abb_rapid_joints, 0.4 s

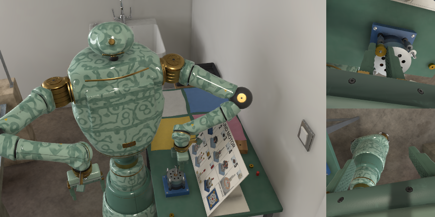R joints 98 53 -106 127 -122 93 -135, 354 -208 275, 0 1 -100, 1 -100 -1, 98. L joints 77 51 -130 136 62 -77 -160, 214 218 105, 0 0 -100, 98 -21 1, 19. Torso joints 451. Base. Camera 1215 -180 1335, -74 23 -63, 32 95 -2
T_ROB_R: MoveAbsJ [98.2,52.6,-106.4,126.7,-122.2,93.1,-134.5], vmax, fine, tool0;
T_ROB_R: g_MoveTo 97.5;
T_ROB_L: MoveAbsJ [76.9,51.0,-130.1,135.8,62.4,-76.5,-160.3], vmax, fine, tool0;
T_ROB_L: g_MoveTo 19.2;
Set_torso [451.1];
Set_base [0.0,0.0,0.0];

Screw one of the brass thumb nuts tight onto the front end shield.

T_ROB_L: MoveAbsJ [76.8,51.0,-130.2,135.8,62.3,-76.5,-160.3], vmax, fine, tool0;
T_ROB_L: g_MoveTo 32.9;
Set_base [-0.1,0.0,0.0];
